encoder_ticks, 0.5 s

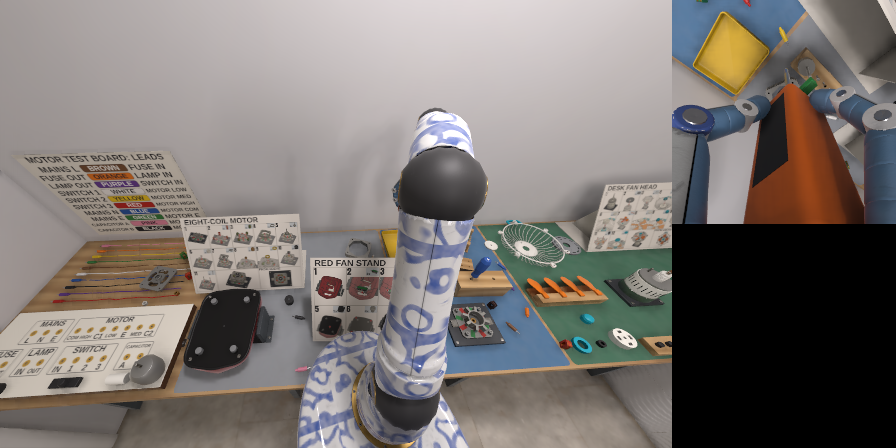R joints 13 19 -20 86 7 76 -125, 468 -223 1155, 0 0 -100, -1 100 0, 39, tips 0 -21 145, 27 16 146, -26 15 146. Torso joints 585. Base. Head -15 45. Camera 19 130 1612, 68 -18 -71, -26 -97 0
2201,2269,1821,3026,2124,2907,629,39,0,-21,145,27,16,146,-26,15,146,585,0,0,2048,1877,2561

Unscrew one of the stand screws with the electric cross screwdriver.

2117,2154,1841,3094,2080,2949,777,24,1,-12,142,-3,7,132,0,7,134,585,0,0,2048,1878,2561
